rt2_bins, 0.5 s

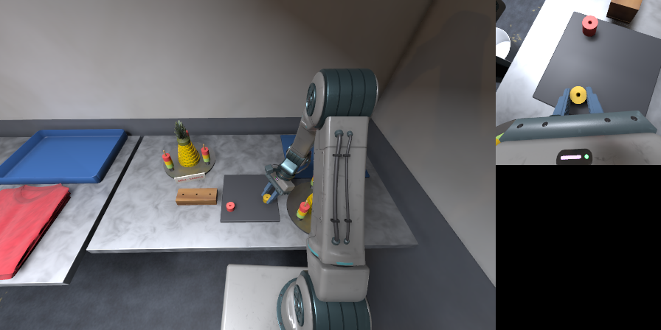R 438 92 33, -25 43 -87, 86 50 0, 29. Base. Camera 2 153 715, 66 3 -75, 4 -100 0

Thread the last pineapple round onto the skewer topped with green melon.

0 127 125 203 128 128 128 205 128 128 128
